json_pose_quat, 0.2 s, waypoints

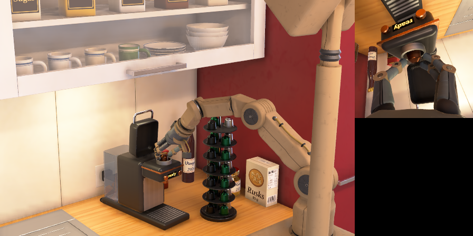R 590 80 1133, 62 6 -78, 11 98 16, 27, tips 0 -20 121, 10 24 123, -10 18 122. Camera -816 1157 1767, 75 -60 -28, -63 -78 0
{"arm": {"position": [0.590, 0.080, 1.133], "rotation": [0.327, 0.077, 0.940, 0.060], "gripper": 0.027, "thumb": [0.000, -0.020, 0.121], "index": [0.010, 0.024, 0.123], "middle": [-0.010, 0.018, 0.122]}}

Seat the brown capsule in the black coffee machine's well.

{"arm": {"position": [0.591, 0.080, 1.132], "rotation": [0.326, 0.078, 0.940, 0.060], "gripper": 0.040, "thumb": [0.000, -0.030, 0.122], "index": [0.010, 0.025, 0.123], "middle": [-0.010, 0.024, 0.123]}}
